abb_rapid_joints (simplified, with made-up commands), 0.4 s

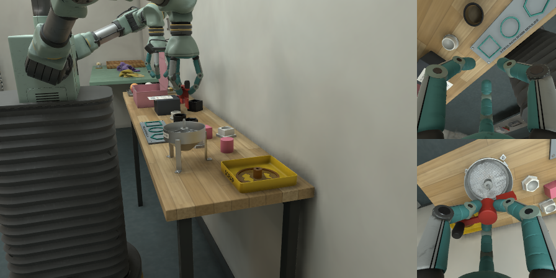R joints -25 128 30 108 -87 95 143, 412 -367 227, -1 0 -100, 75 66 0, 21, tips 0 -16 146, 16 10 146, -17 10 146. L joints 113 26 -90 110 -105 113 -58, 412 76 218, 0 0 -100, -27 -96 0, 38, tips 0 27 147, 24 -14 146, -24 -14 147. Torso joints 296. Base. Camera 199 -1342 395, 27 91 -30, 96 -29 -2
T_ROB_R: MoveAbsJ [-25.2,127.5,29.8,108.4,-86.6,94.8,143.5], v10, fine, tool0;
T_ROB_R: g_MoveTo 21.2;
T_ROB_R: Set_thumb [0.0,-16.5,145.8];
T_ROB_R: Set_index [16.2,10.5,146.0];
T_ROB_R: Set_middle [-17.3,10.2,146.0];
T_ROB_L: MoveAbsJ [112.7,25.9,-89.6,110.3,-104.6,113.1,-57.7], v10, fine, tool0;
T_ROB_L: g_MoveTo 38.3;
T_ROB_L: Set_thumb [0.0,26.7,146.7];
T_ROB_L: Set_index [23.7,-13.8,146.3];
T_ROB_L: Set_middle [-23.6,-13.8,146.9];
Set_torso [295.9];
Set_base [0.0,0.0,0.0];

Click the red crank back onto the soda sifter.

T_ROB_R: MoveAbsJ [-25.2,127.5,29.7,108.3,-86.6,94.9,143.5], v10, fine, tool0;
T_ROB_R: g_MoveTo 6.2;
T_ROB_R: Set_thumb [-0.5,-6.2,141.1];
T_ROB_R: Set_index [-2.7,3.5,136.0];
T_ROB_R: Set_middle [2.3,1.6,135.9];
T_ROB_L: g_MoveTo 38.2;
T_ROB_L: Set_thumb [0.0,26.9,146.7];
T_ROB_L: Set_index [23.8,-13.8,146.3];
T_ROB_L: Set_middle [-23.6,-13.7,146.9];
